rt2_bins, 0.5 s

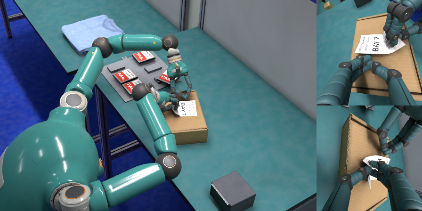R 491 222 93, 60 36 -71, 74 7 67, 0, tips 0 -2 144, 12 7 145, -12 6 145. L 554 281 91, 17 -63 -75, -97 4 -26, 0, tips 0 2 144, 12 -2 146, -12 -3 146. Base. Camera 180 -1086 1327, 14 72 -67, 98 -17 2

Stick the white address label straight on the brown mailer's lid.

0 131 128 135 128 128 128 255 128 128 128 128 128 128 128 128 128 127 132 115 128 128 128 255 128 124 126 128 132 126 128 130 127 128 128 128
